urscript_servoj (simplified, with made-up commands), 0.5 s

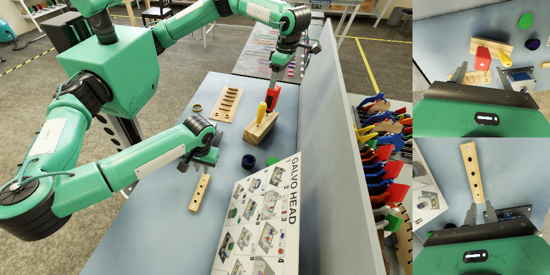R joints 104 55 -104 115 -84 84 -31, 519 -261 83, -1 1 -100, -100 0 1, 22. L joints 117 18 -110 66 -62 92 24, 701 110 251, -1 1 -100, -33 -94 0, 65. Torso joints 568. Base. Camera 669 -586 666, -24 61 -75, 94 33 -3
right: servoj([1.8081, 0.9610, -1.8207, 2.0155, -1.4674, 1.4603, -0.5372])
right: rq_move(204)
left: servoj([2.0381, 0.3075, -1.9160, 1.1454, -1.0898, 1.5971, 0.4250])
left: rq_move(105)
set_torso([0.568])
set_base([0.000, 0.000, 0.0000])

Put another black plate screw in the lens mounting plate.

right: servoj([1.7526, 1.0234, -1.8467, 1.9825, -1.5313, 1.4206, -0.6262])
set_base([0.000, 0.000, -0.0001])
